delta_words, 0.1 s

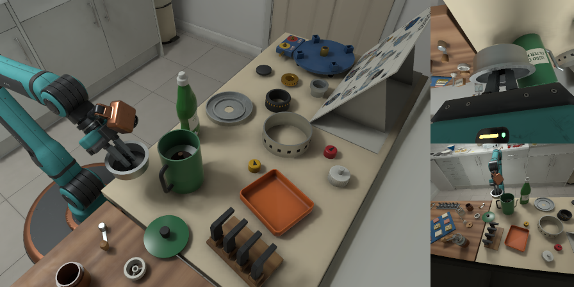R -265 644 527, 57 75 -32, 50 -1 87, 13. Base. Camera 765, -3 74 67, 100 5 0

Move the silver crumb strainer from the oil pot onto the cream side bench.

R left 4 down 65 cw 1 close 4 B500500500
